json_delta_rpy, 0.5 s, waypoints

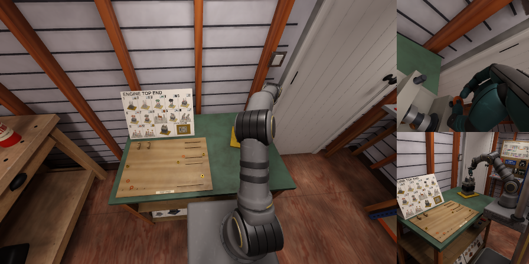R 586 -247 222, -8 -13 -99, 85 -53 0, 6, tips 15 25 91, 15 50 92, 5 37 54. Base. Camera 17 154 745, 65 -4 -76, -6 -100 0

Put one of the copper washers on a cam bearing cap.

{"arm": {"position": {"x": 0.5, "y": 1.0, "z": -3.0}, "rotation": {"roll": 7.6, "pitch": -4.7, "yaw": -0.3}, "grip": 0.00, "thumb": {"thumb_x": 0.4, "thumb_y": 4.0, "thumb_z": -1.8}, "index": {"index_x": -0.2, "index_y": -3.4, "index_z": -1.1}, "middle": {"middle_x": 0.0, "middle_y": 0.0, "middle_z": -0.1}}, "base": {"forward": -0.1, "left": 0.2, "turn_left": 0.0}}
